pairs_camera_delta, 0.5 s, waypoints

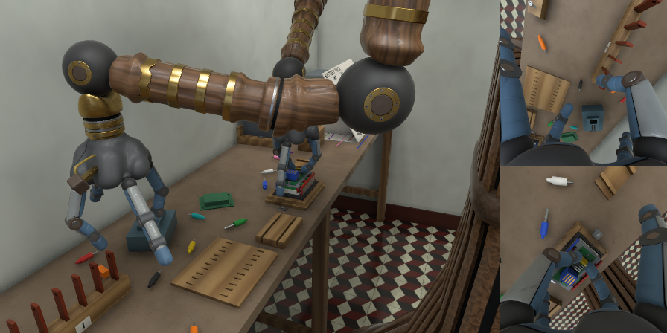R 139 2 1107, 15 83 54, 88 14 -46, 14, tips 0 -17 178, 128 0 171, 0 17 177, -129 0 170. L -221 113 681, 5 92 39, -76 29 -58, 71, tips 0 45 179, 146 0 158, 0 -45 179, -144 0 160. Base. Camera 513, -5 -92 -39

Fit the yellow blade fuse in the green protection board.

R: position x=+2 y=-1 z=+4 rotation rx=-10.8 ry=-1.8 rz=+5.6 grip=-14 thumb thumb_x=+0 thumb_y=+5 thumb_z=-3 index index_x=-11 index_y=+0 index_z=+6 middle middle_x=+0 middle_y=-8 middle_z=-4 ring ring_x=+12 ring_y=+0 ring_z=+7 | L: position x=+0 y=+0 z=+0 rotation rx=-0.1 ry=+0.0 rz=+0.0 grip=+1 thumb thumb_x=+0 thumb_y=+0 thumb_z=+0 index index_x=+0 index_y=+0 index_z=+0 middle middle_x=+0 middle_y=-1 middle_z=+0 ring ring_x=-3 ring_y=+0 ring_z=-3 | base forward=+0 left=+0 turn_left=+0.0
